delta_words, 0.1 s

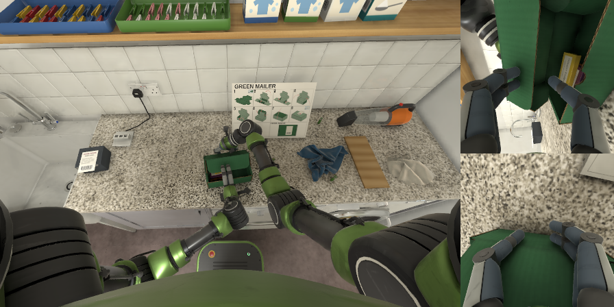R -29 830 494, -21 95 21, 93 13 35, 40, tips 0 -29 146, 12 27 146, -12 28 147. L -20 768 349, -18 15 97, 3 99 -15, 45, tips 0 27 146, 12 -35 145, -12 -35 146. Base. Head 0 60. Camera 895, 0 87 50, 100 0 0

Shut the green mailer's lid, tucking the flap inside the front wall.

R down 2 near 1 tipaway 0 open 1t500500501i500500500m500500500 L right 1 down 5 near 6 tipnear 13 tipright 3 close 6t500500500i500505501m500509500 B500500500
